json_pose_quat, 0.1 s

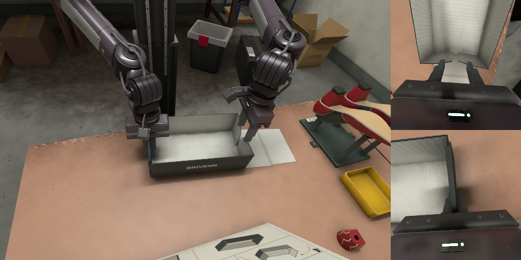R 330 -97 20, 19 -3 -98, -13 -99 0, 7. L 368 177 97, 1 0 -100, -99 12 -1, 49. Base. Camera 685 -123 559, -58 26 -77, 29 95 11
{"right": {"position": [0.330, -0.097, 0.020], "rotation": [0.007, 0.993, -0.063, 0.095], "gripper": 0.007}, "left": {"position": [0.368, 0.177, 0.097], "rotation": [0.003, -0.662, 0.750, -0.003], "gripper": 0.049}, "base": [0.000, 0.000, 0.000]}

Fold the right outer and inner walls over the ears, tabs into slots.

{"right": {"position": [0.330, -0.098, 0.018], "rotation": [0.006, 0.992, -0.063, 0.105], "gripper": 0.000}, "left": {"position": [0.368, 0.176, 0.105], "rotation": [0.000, -0.668, 0.744, 0.001], "gripper": 0.009}, "base": [0.000, 0.000, -0.001]}
